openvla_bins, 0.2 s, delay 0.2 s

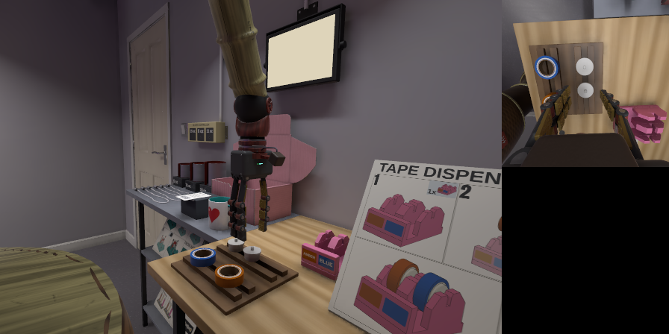R 1 140 601, -2 99 11, 75 -6 66, 64. Base. Camera 308, 2 -99 -12

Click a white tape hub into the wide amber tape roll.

128 129 128 128 128 128 123 128 128 128
